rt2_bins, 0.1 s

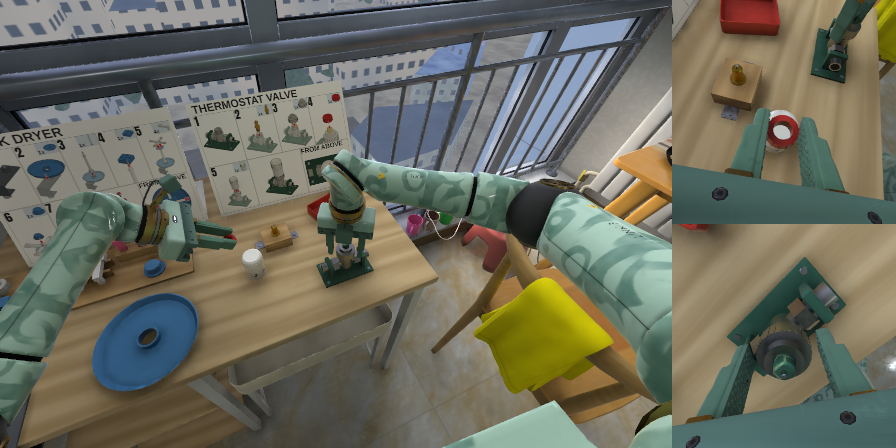R 520 -160 76, 1 -1 -100, -44 -90 0, 54. L 574 78 141, 11 -76 -64, -99 -15 0, 25. Camera 149 -23 595, 64 -20 -74, -29 -96 0

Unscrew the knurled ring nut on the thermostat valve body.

0 128 128 128 128 128 86 129 128 128 128 128 128 128 255
